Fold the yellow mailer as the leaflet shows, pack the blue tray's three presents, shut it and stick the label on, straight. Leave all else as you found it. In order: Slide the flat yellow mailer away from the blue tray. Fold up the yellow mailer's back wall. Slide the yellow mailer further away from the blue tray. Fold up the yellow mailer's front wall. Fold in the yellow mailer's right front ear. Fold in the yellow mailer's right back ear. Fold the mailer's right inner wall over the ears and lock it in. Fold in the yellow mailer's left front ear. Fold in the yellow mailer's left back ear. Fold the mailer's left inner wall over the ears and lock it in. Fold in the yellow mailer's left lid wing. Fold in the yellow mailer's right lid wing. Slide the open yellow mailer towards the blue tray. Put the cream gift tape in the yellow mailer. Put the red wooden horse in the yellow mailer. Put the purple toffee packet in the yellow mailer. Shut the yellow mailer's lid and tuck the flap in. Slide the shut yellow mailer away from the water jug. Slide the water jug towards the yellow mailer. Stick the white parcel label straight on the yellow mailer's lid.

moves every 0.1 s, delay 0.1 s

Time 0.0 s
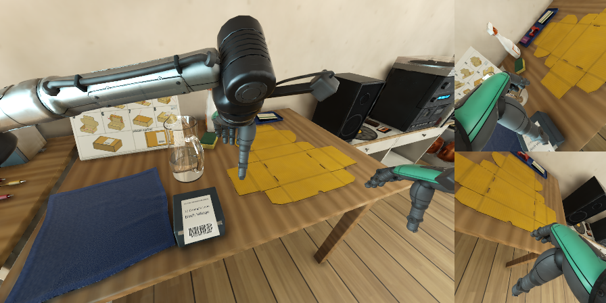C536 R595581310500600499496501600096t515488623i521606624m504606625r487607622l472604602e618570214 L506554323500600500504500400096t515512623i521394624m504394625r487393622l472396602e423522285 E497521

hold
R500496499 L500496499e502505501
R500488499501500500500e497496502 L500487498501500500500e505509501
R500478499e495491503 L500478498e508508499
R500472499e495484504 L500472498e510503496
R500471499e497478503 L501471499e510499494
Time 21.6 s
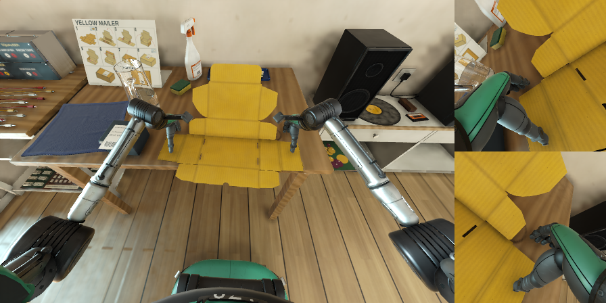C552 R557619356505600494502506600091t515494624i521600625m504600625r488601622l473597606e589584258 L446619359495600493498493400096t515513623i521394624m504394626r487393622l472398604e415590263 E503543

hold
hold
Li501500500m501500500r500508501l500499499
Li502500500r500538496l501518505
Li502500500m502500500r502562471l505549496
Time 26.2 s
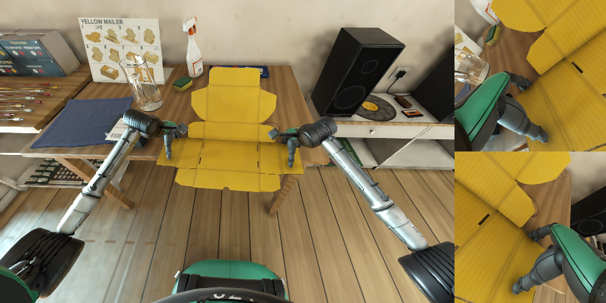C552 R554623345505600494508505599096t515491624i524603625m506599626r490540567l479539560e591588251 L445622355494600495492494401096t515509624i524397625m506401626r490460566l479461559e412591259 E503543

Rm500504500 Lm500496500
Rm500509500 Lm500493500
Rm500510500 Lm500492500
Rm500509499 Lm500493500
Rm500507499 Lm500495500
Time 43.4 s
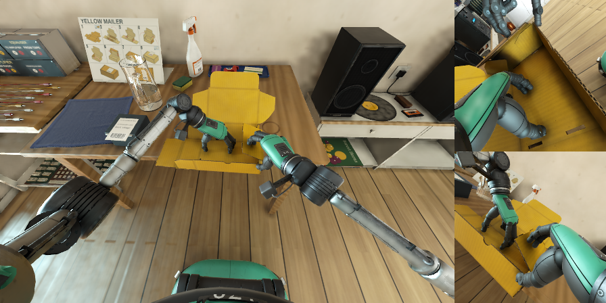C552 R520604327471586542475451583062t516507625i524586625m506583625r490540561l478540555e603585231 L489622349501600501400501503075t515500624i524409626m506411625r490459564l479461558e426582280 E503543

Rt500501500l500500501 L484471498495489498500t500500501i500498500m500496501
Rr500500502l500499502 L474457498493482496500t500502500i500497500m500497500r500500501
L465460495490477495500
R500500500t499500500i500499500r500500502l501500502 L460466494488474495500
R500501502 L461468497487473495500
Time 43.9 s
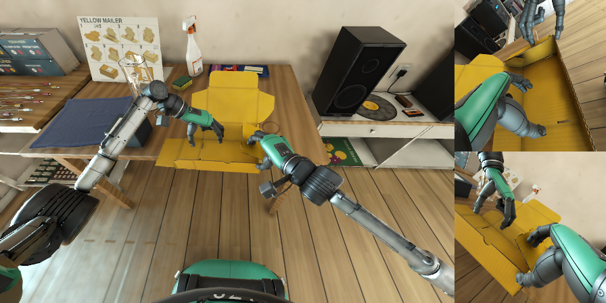C552 R520604327471586542475451584063t515507625i524586625m506584625r490541562l478539556e603585230 L477607346508599490403506476080t515500625i524406626m506406626r490460566l479461559e417581276 E503543

R500501504r500500502 L470473510488474492500
R500501504m500501500l500500501 L480478525490475489500
R501501504 L491483539492475487500
R501501504 L497485548494475486500
L500486551495476485500
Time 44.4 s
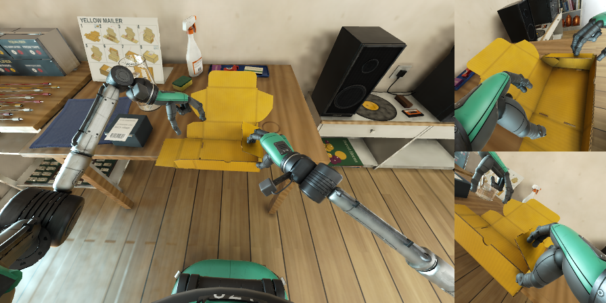C552 R520604329471586542475451584064t515507625i524586625m506584625r490541564l479540558e603585231 L467594357533593481426513434080t515501624i524406626m506406625r490460566l479461559e412580274 E503543

L501486552495476485500
L501487551495475485500
L501487551495475485500
L501487551495475485500
L502489551496476486500
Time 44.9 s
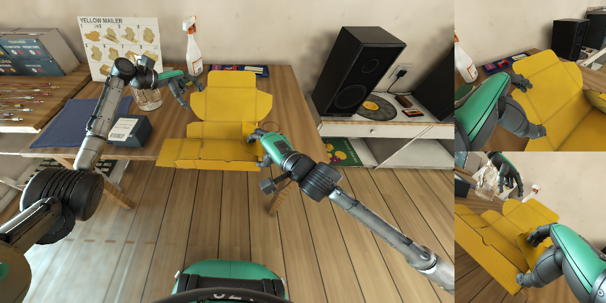C552 R520604329471586542475451584064t515507625i524586625m506584625r490541565l479540558e603585231 L468586383563577493466519408080t515501624i524405626m506406625r490460566l479461559e421575283 E503543

L505500550497479488500
L508514548498484491500
Rt500499500i500502500m500504500 L524521536498490495500
L542520521
L539506503502498501500
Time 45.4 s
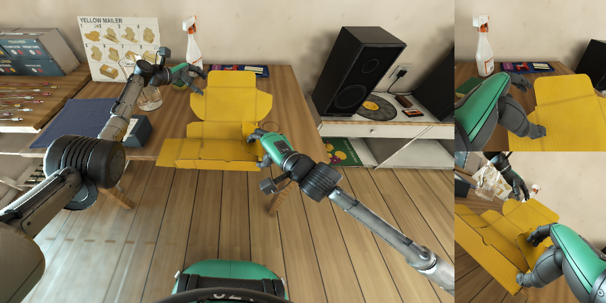C552 R520604329471586542475451584065t515506625i524587625m506587625r490541565l479540558e603585231 L475589406576565507495516401080t515501624i524405626m506406625r490460566l479461559e434564294 E503543

Rt500499500i500501500r500499501l500500501 L520488487504500501500
L504477476504501502500
Rr500500501 L500480478503502501500i500501500
Rr500500501 L501490488
L501498497500501500500e495501499
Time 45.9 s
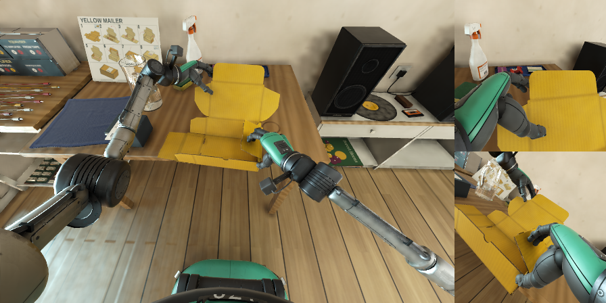C552 R520604329471586542475451584069t515505625i523589625m506588625r490540566l478540559e603585231 L483584399574566510495521402080t515501624i523405626m506406625r490460566l479461559e435572289 E503543

Ri501499501
Ri501498501 Li501501500
hold
Ri500497500
L500497496
Ri500497500 L500490488500502501500
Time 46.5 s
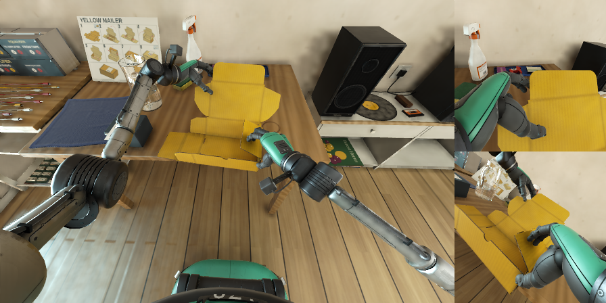C552 R520604329471586542475451584069t515505625i524590626m506588625r490540566l478540559e603585231 L482583399574566510494521402080t515501624i524406625m506406625r490460566l479461559e433573289 E503543

Rt500501499 L499484478499504503500
Ri500497500 L498479471498506504500
L497479466497508505500i499501500
Ri500496500 L498478464497509505500
L498480463497508504500
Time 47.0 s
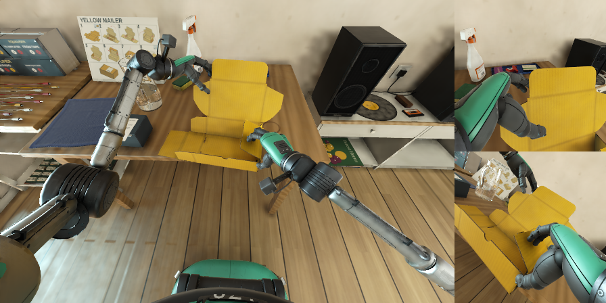C552 R520604329471586542475451584069t516504624i524589625m506588625r490540566l478540559e603585231 L481576387571570503486518403080t515501624i524405625m506406625r490460566l479461559e427576285 E503543

L497483461497506503500
Rt498502501 L496486460
L496488459i501500500
Ri500498500 L496490458
L496491458
